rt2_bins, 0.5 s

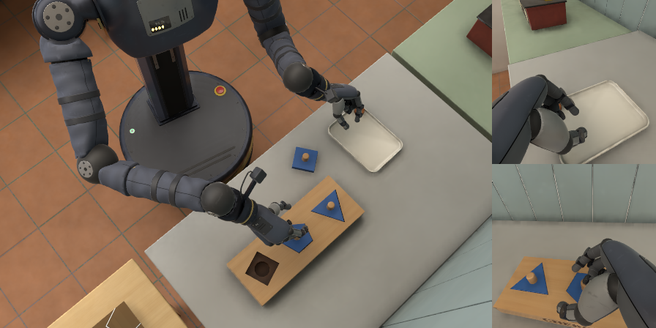R 650 62 101, -8 67 -74, 99 13 1, 32, tips 15 14 124, 15 79 126, 6 44 74, -10 40 66, -22 39 60. L 481 334 59, 56 7 -82, 11 -99 0, 10, tips 15 -29 124, 16 -65 125, 7 -44 74, -10 -40 66, -21 -39 59. Base. Camera 873 -189 1254, -32 17 -93, 47 89 0

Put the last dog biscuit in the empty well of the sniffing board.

0 120 51 140 131 129 102 170 128 128 128 128 128 128 128 128 128 128 128 128 128 128 128 108 156 119 127 126 146 194 128 130 128 128 126 128 128 128 128 128 128 128 128 128 128 128 128 128
